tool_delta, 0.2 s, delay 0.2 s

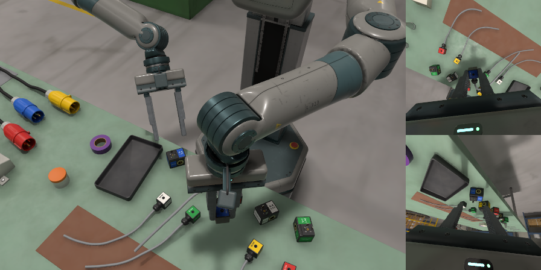R -95 691 594, 16 70 -69, 97 0 24, 62. L 32 607 318, 0 100 0, -99 0 -11, 27. Camera 784, -1 76 65, 100 1 0

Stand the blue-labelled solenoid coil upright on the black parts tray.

R511504499492500493500 L500500500500500500490
